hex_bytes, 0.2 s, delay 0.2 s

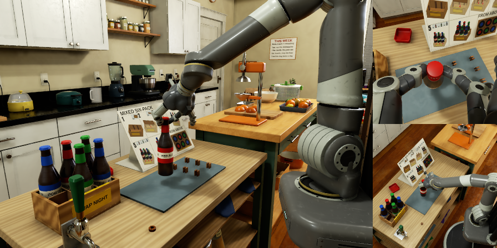R -77 207 941, -41 71 57, 81 0 58, 20, tips 0 -23 175, 30 109 169, 0 20 177, -30 109 169. Base. Camera 475, 0 23 97, 100 1 0

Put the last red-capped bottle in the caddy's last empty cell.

7A76216CC800800800F808008008008007D680D8008008008007D580D800800800
